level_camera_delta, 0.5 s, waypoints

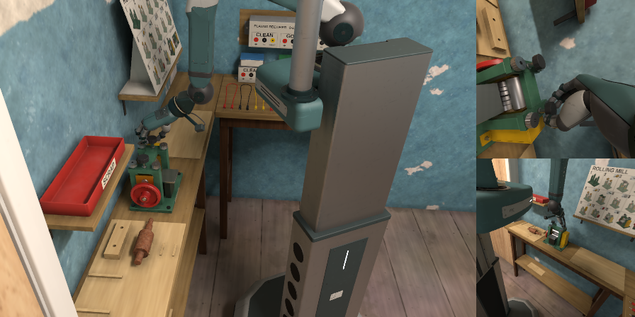R -252 701 1084, -29 89 36, -91 -14 -38, 24, tips 15 27 124, 24 66 125, 6 66 125. Base. Camera 890, 1 58 81, 100 -2 0

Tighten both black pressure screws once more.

R499500502465534493483t504530489i497483495m500486494 B500500500
